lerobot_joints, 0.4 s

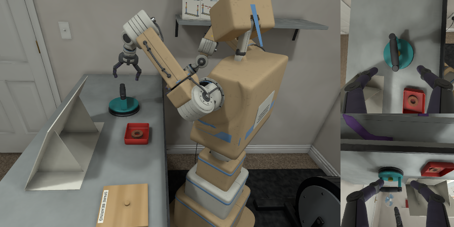R joints 122 14 -109 133 -51 -29 74, 383 -15 147, 53 47 -71, -67 75 0, 60, tips 0 -38 146, 0 38 147. L joints 135 5 -129 76 -53 33 -149, 537 134 223, 34 -9 -94, -66 -73 -17, 89, tips 0 53 146, 0 -53 147. Torso joints 455. Base. Camera -258 780 653, 52 -67 -54, -77 -63 4
{"right_j1.pos": 121.7, "right_j2.pos": 14.1, "right_j3.pos": -108.6, "right_j4.pos": 132.6, "right_j5.pos": -50.8, "right_j6.pos": -29.5, "right_j7.pos": 73.6, "right_grip.pos": 47, "right_thumb_x.pos": 0.0, "right_thumb_y.pos": -38.4, "right_thumb_z.pos": 146.1, "right_index_x.pos": 0.0, "right_index_y.pos": 37.8, "right_index_z.pos": 146.6, "left_j1.pos": 134.9, "left_j2.pos": 5.3, "left_j3.pos": -129.3, "left_j4.pos": 75.5, "left_j5.pos": -53.3, "left_j6.pos": 32.6, "left_j7.pos": -149.2, "left_grip.pos": 71, "left_thumb_x.pos": 0.0, "left_thumb_y.pos": 53.2, "left_thumb_z.pos": 146.3, "left_index_x.pos": 0.0, "left_index_y.pos": -52.6, "left_index_z.pos": 146.5, "t1.pos": 454.9, "forward.pos": 0.0, "left.pos": 0.0, "turn_left.pos": 0.0}

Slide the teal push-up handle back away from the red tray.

{"right_j1.pos": 121.7, "right_j2.pos": 14.1, "right_j3.pos": -108.6, "right_j4.pos": 132.5, "right_j5.pos": -50.9, "right_j6.pos": -29.5, "right_j7.pos": 73.6, "right_grip.pos": 48, "right_thumb_x.pos": 0.0, "right_thumb_y.pos": -38.9, "right_thumb_z.pos": 146.1, "right_index_x.pos": 0.0, "right_index_y.pos": 38.2, "right_index_z.pos": 146.6, "left_j1.pos": 136.2, "left_j2.pos": 5.8, "left_j3.pos": -129.0, "left_j4.pos": 76.3, "left_j5.pos": -54.1, "left_j6.pos": 33.7, "left_j7.pos": -149.2, "left_grip.pos": 71, "left_thumb_x.pos": 0.0, "left_thumb_y.pos": 53.0, "left_thumb_z.pos": 146.1, "left_index_x.pos": 0.0, "left_index_y.pos": -52.7, "left_index_z.pos": 146.8, "t1.pos": 454.8, "forward.pos": -0.2, "left.pos": 0.0, "turn_left.pos": 0.0}
